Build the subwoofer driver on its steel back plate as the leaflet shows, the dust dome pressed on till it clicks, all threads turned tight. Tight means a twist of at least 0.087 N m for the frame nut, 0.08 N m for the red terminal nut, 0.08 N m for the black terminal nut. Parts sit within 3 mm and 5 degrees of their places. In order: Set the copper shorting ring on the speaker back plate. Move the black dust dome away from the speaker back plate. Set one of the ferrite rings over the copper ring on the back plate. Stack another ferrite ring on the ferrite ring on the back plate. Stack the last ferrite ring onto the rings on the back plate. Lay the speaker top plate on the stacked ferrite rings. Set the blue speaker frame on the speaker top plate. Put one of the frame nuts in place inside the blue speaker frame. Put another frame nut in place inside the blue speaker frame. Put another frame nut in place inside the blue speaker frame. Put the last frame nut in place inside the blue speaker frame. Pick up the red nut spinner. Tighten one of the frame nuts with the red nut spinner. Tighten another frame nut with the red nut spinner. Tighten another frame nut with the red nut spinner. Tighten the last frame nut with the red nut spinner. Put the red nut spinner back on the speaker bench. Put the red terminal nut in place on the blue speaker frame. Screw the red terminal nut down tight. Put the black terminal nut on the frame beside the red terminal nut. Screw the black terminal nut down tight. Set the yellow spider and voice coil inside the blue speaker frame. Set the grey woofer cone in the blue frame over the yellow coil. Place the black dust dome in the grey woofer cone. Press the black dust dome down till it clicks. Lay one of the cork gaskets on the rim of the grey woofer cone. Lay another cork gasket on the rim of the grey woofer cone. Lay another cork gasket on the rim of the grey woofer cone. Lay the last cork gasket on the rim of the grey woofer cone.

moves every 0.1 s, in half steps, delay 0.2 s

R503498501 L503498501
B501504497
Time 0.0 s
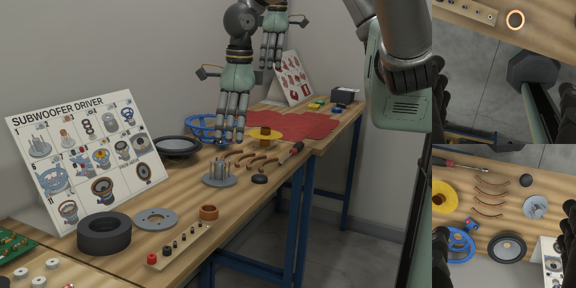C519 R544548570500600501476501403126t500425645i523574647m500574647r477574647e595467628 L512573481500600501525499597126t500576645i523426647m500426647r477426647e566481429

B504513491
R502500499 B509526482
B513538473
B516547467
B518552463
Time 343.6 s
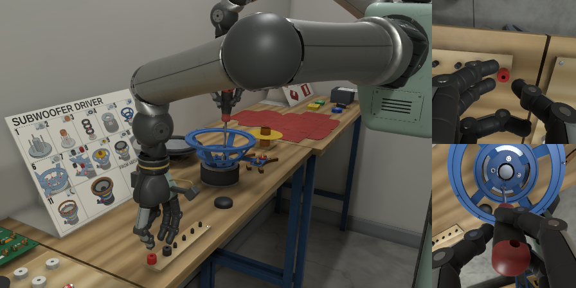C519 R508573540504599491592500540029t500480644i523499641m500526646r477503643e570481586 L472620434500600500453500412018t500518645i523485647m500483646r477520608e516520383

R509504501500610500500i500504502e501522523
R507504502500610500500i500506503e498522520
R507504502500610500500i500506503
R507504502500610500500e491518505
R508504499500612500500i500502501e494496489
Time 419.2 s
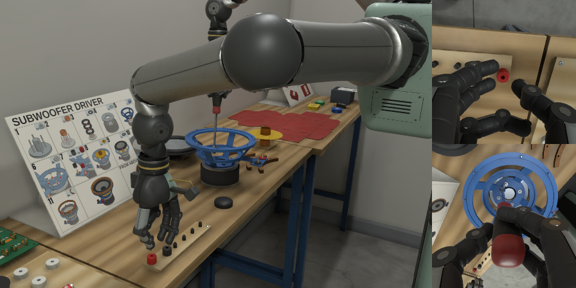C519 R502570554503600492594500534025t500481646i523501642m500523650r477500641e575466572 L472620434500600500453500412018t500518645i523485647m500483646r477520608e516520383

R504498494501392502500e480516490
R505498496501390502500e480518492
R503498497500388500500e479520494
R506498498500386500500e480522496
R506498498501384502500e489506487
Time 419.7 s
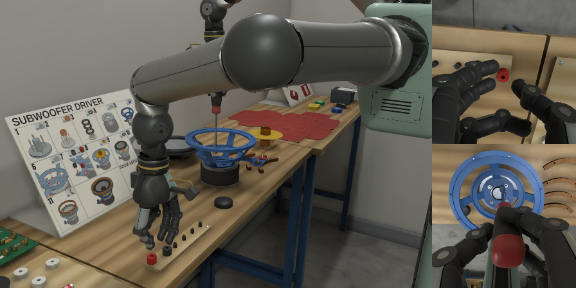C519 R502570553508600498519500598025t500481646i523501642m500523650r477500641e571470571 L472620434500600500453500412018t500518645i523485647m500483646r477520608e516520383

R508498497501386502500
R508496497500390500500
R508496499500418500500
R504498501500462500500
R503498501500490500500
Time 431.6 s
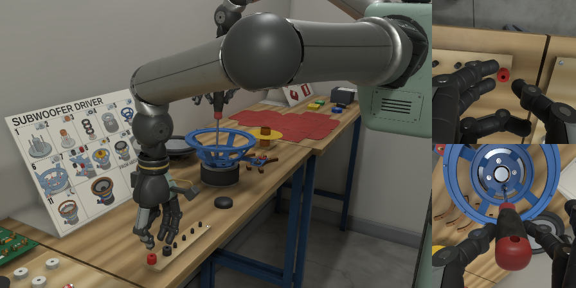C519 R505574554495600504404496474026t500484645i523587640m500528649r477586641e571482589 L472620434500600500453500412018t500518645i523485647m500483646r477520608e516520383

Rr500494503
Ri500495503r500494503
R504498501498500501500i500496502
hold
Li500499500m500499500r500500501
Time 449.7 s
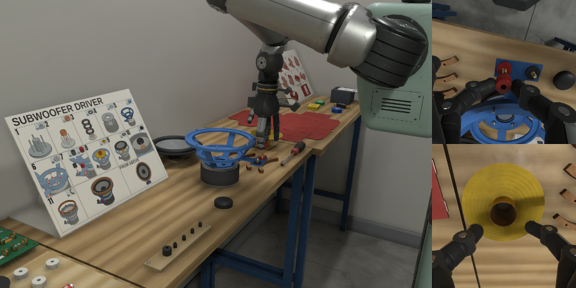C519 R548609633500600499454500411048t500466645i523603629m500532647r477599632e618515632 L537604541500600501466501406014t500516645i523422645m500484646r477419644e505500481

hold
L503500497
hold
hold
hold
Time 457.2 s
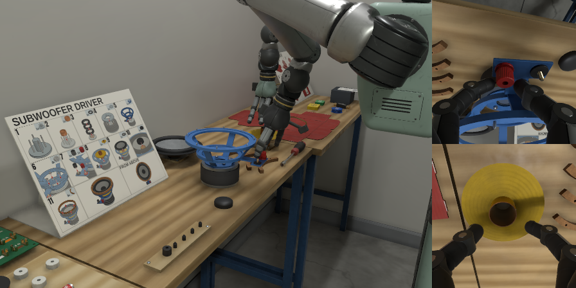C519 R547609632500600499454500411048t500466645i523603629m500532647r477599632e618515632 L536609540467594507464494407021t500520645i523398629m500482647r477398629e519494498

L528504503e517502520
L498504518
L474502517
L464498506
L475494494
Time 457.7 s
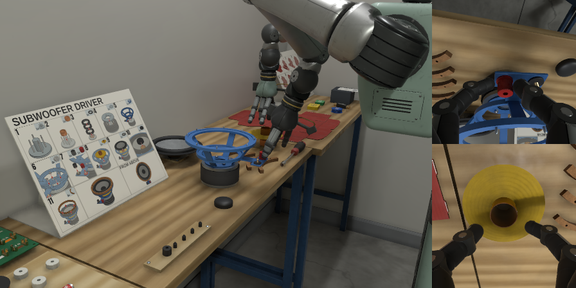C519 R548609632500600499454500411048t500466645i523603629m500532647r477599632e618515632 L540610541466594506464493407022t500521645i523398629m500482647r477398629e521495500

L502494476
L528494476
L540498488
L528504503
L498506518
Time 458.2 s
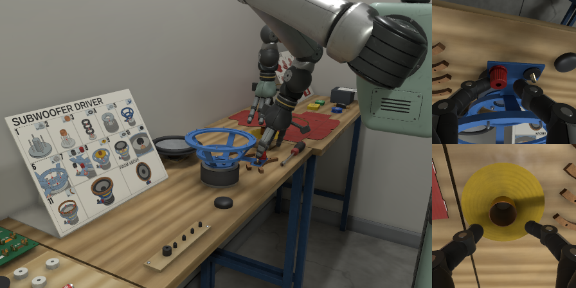C519 R548609633500600499454500411048t500466645i523603629m500532647r477599632e618515632 L539609538467594507464494407024t500520645i523398629m500478647r477398629e521494499

L474502517
L464498506
L474494492e487490481
L502492476
L526494477
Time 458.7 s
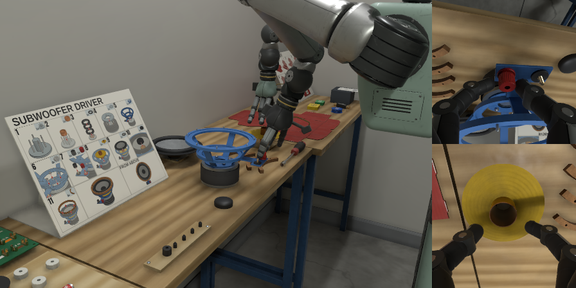C519 R547609632500600499454500411048t500466645i523603629m500532647r477599632e617515632 L536610541467594507464494407021t500521645i523398629m500482647r477398629e519494498

L540500488
L528504503
L499504517
L482502517
L485498501
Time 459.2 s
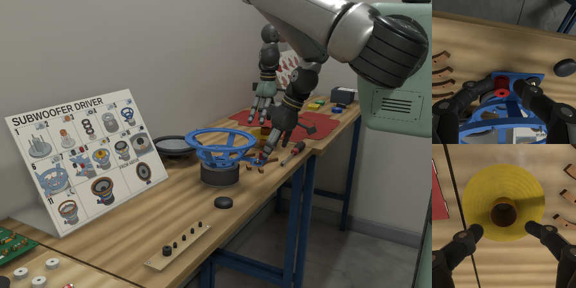C519 R548609632500600499454500411048t500466645i523603629m500532647r477599632e618515632 L542610540466594507464494407021t500520645i523398629m500481647r477398629e522495501

L494494494
Lt500498499
hold
hold
hold
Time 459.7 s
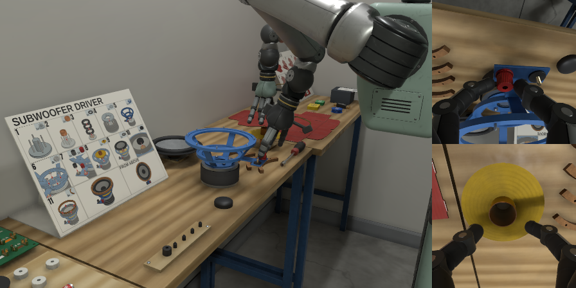C519 R548609632500600499454500411048t500466645i523603629m500532647r477599632e618515632 L539609540467594507464494407021t500520645i523398629m500482647r477398629e521495499

hold
L496498487
L495496479499502498500
L511498484
L524502496500500500500
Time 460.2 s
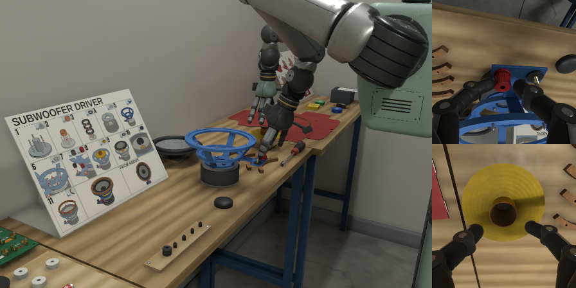C519 R548609633500600499454500411048t500466645i523603629m500532647r477599632e618515632 L538609539467594507463494407024t500520645i523398629m500479647r477398629e519494498

L512504511m500505499
L488504521m500502499e504502505
L469502515
L466496501t500499500
L488492483m500499501
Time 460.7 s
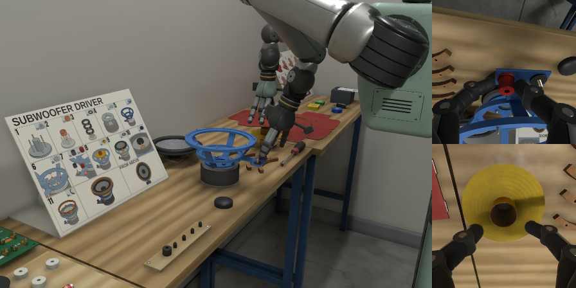C519 R548609633500600499454500411048t500466645i523603629m500532647r477599632e618515632 L538610541467594506463493407021t500521645i523398629m500483646r477398629e520495499

L516492471
L534496482
L539502495m500504499
L514504510m500506498
L486504520m500502499
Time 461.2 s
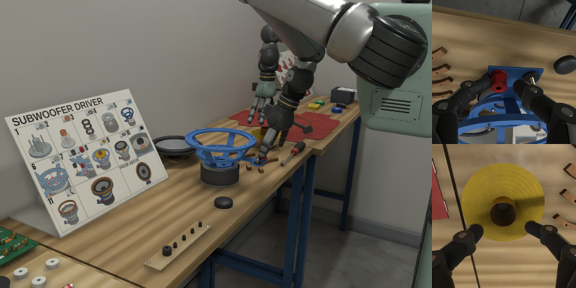C519 R548609632500600499454500411048t500466645i523603629m500532647r477599632e618515632 L541609538467594507463494407022t500520645i523398629m500480647r477398629e521494499

L468502513
L464496499t500499500
L489494485
L516492473e503490497
L534496482
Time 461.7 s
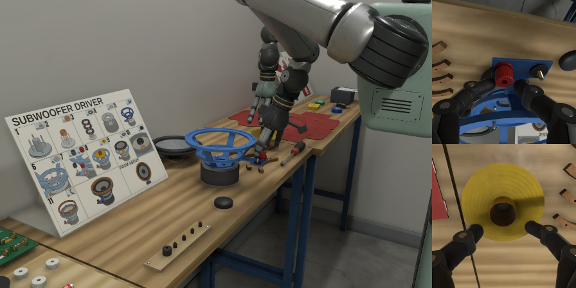C519 R547609632500600499454500411048t500466645i523603629m500532647r477599632e617515632 L535610540467594507463494407020t500520645i523398629m500482646r477398629e518495497

L539502495
L516504509m500505499
L486504520
L467500513m500501500
L464496499
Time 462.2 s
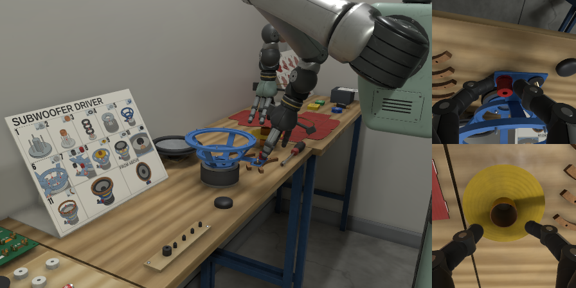C519 R548609632500600499454500411048t500466645i523603629m500532647r477599632e618515632 L540610540467594506463493407021t500521645i523398629m500482647r477398629e521495500

L490492482
L518492473
L534496482
L539502495
L516506509m500505498
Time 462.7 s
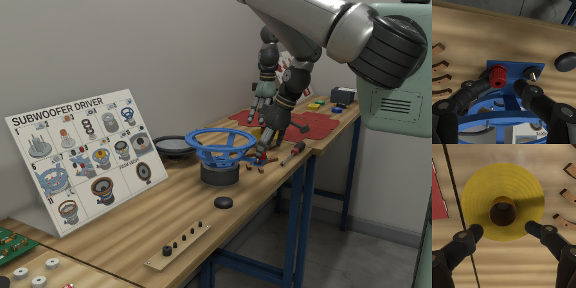C519 R548609633500600499454500411048t500466645i523603629m500532647r477599632e618515632 L539609538467594507463494407025t500520645i523398629m500477648r477398629e519494498

L486504520m500502499e501502504
L468500513
L466496499
L489494485
L516492473
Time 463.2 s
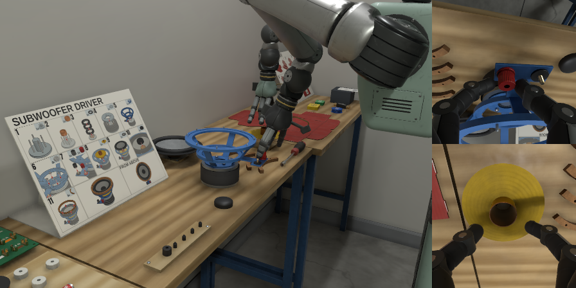C519 R547609632500600499454500411048t500466645i523603629m500532647r477599632e617514632 L536610541467594507463494407021t500521645i523398629m500482646r477398629e519494498

L534496482
L538502494
L514504510m500505499
L486504522m500502500
L468500513
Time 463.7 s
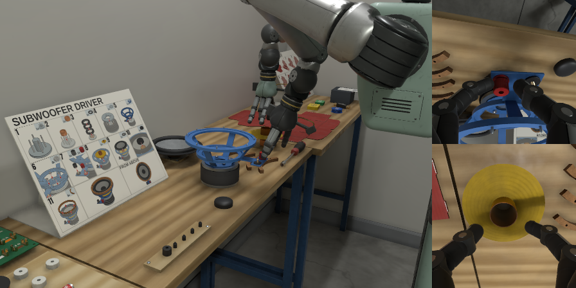C519 R548609632500600499454500411048t500466645i523603629m500532647r477599632e618514632 L541610539467594507463494407021t500520645i523398629m500482646r477398629e521495500

L466496499
L488494483m500499500e490490484
L516492473e503490497
L534496482e513498513
L539502495m500504499
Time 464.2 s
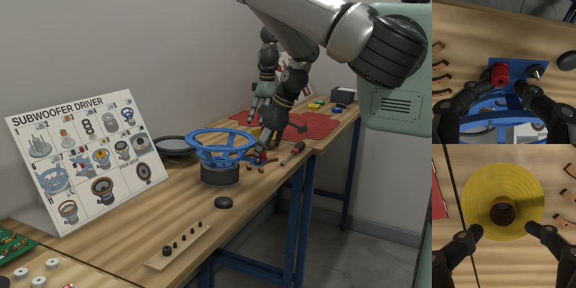C519 R547609632500600499454500411048t500466645i523603629m500532647r477599632e618515632 L537609539467594507463494407024t500520645i523398629m500478648r477398629e519493497

L514504510
L486504520
L468500511
L466496499
L489494485
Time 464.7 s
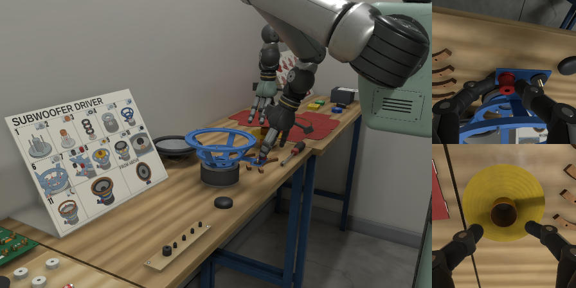C519 R548609632500600499454500411048t500466645i523603629m500532647r477599632e617514632 L538610541467594507463494407022t500521645i523398629m500482647r477398629e520495499

L516492473
L536496482
L539502495
L514504510
L486504520
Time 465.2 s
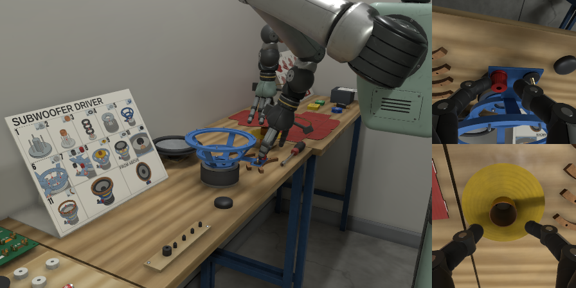C519 R548609633500600499454500411048t500466645i523603629m500532647r477599632e618515632 L541609538467594507463494407022t500520645i523398629m500481647r477398629e521494499

L468500513e490498489
L466496499e487492481
L488492483
L516492473
L534496482
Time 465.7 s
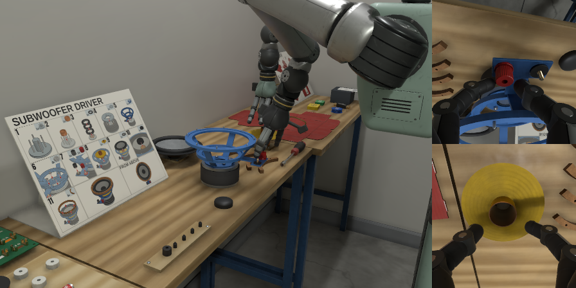C519 R547609632500600499454500411048t500466645i523603629m500532647r477599632e618515632 L535609540467594507463494407021t500520645i523398629m500482647r477398629e519494497

L539502495
L516504509
L487504519500494500500
L482502510500470500500
L489498499502450499500
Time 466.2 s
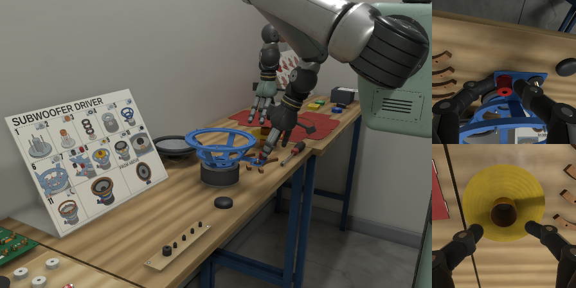C519 R548609632500600499454500411048t500466645i523603629m500532647r477599632e618515632 L540610540467594506465494407021t500521645i523398629m500482647r477398629e521495500

L499498496502462499500
L503498495
hold
hold
hold
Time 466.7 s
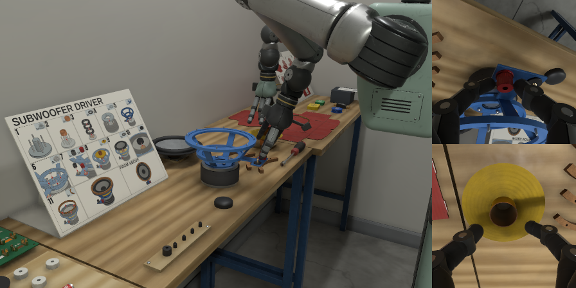C519 R548609633500600499454500411048t500466645i523603629m500532647r477599632e618515632 L539610540467594498489494401021t500520645i523398629m500482647r477398629e521497501

hold
L496496487498530501500e496484487
L497492478499554503500e487474473
L511494484501538502500e496486489
L527502497
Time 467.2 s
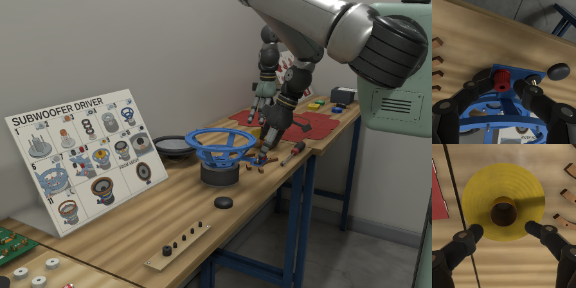C519 R548609633500600499454500411048t500466645i523603629m500532647r477599632e618515632 L538609539466594505468494405024t500520645i523398629m500479648r477398629e520494499

L513504514
L489504525
L471500514
L466496499
L485494482t500497499
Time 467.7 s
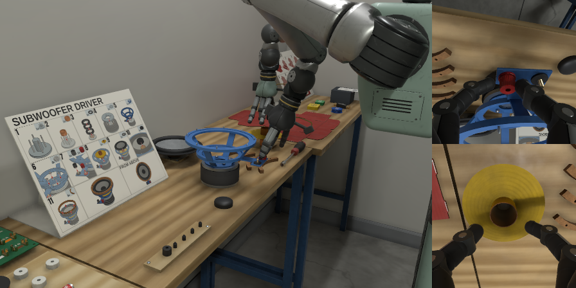C519 R548609633500600499454500411048t500466645i523603629m500532647r477599632e618515632 L538610541466594506463493407023t500522646i523398629m500482647r477398629e521495500

L513494470
L533496480
L540502495m500503499
L517504513m500505498
L487504523m500502499
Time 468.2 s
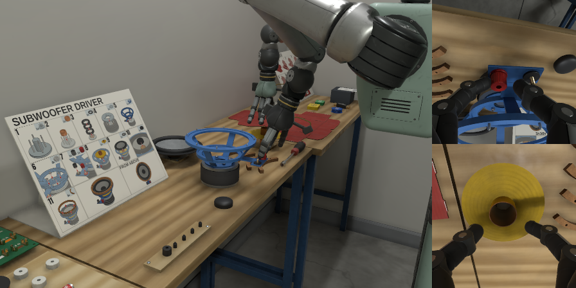C519 R548609633500600499454500411048t500466645i523603629m500532647r477599632e618515632 L541609538466594507463494407022t500520645i523398629m500480647r477398629e521494500

L467500513e490496489
L464496499
L486494484
L516494471
L533496480
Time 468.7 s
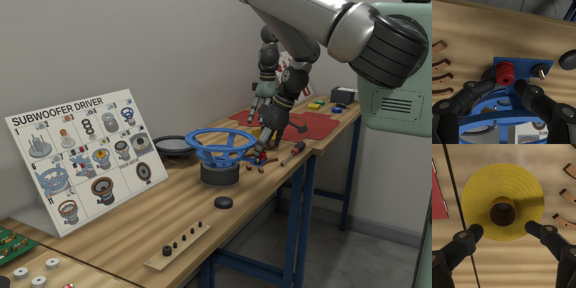C519 R547609632500600499454500411048t500466645i523603629m500532647r477599632e617515632 L535609540467594507463493407021t500520645i523398629m500482646r477398629e519494498

L539502495
L517504513m500505499
L491504522500496500500m500502500
L483502512500472500500
L487498500502450499500
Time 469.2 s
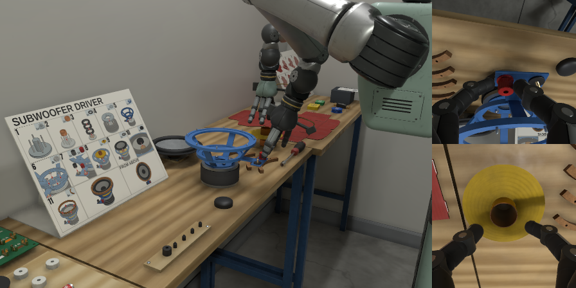C519 R548609632500600500454500411048t500466645i523603629m500532647r477599632e618514632 L540610541466594506465493407022t500521645i523398629m500482646r477398629e522495501

L496498495502462499500
L501498496500486500500
Lt500498500
hold
hold
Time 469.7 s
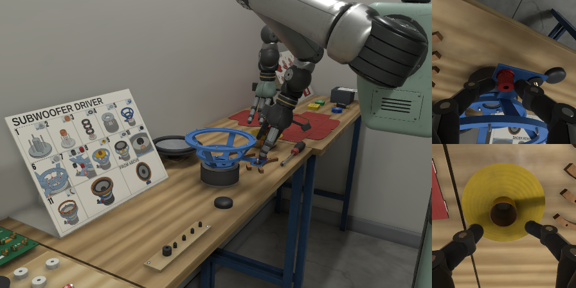C519 R548609633500600499454500411048t500466645i523603629m500532647r477599632e618515632 L538610541466594497489493401021t500521645i523398629m500482647r477398629e522497502

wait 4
Lt500498499
hold
hold
L504498499t500499500m500503500
Lt500496499m500505499r500500501
Lt500489496i500504504m500516494r500503503
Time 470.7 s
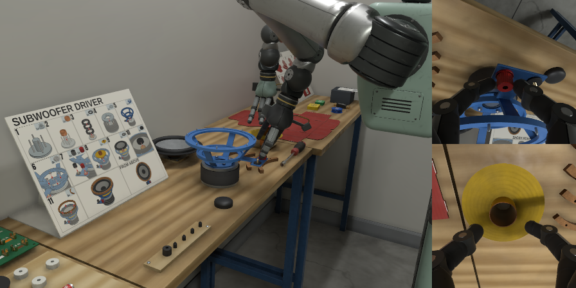C519 R548609632500600499454500411048t500466645i523603629m500532647r477599632e618515632 L538610540466594497488493401020t500520645i523398629m500482647r477398629e522497502

L501498497502506499500t500481492i500506505m500525487r500506505
L503500495502530499500t500483493i500506505m500522489r500506505e496484489
L503498495501556502500t500482493i500506505m500521490r500506505
L502498493501566502500i500506505r500506505
L502498493500564500500i500507505r500507505
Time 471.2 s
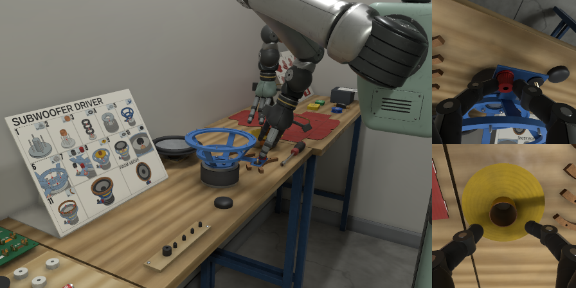C519 R547609633500600499454500411048t500466645i523603629m500532647r477599632e618514632 L539610540466594504472494404013t500518645i523403634m500487645r477403634e521494500

L501498496500540500500r500507505
L501498497500514500500t500483493r500506504
Lt500484494i500504502m500520491r500506504
Lt500485494i500505503r500504502
Li500505503m500519491
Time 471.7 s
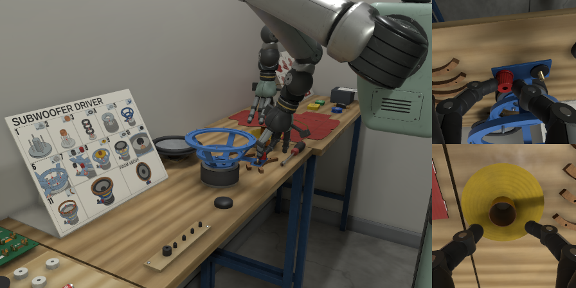C519 R547609632500600499454500411048t500466645i523603629m500532647r477599632e618515632 L539610540470594517439494421013t500518645i523411640m500487645r477412640e518493495

Lt500485494i500505503m500518492
Lt500489496i500502501m500514494r500501501
Lt500496499i500499499m500505499r500500501
Lt500501500i500497498m500499500
hold
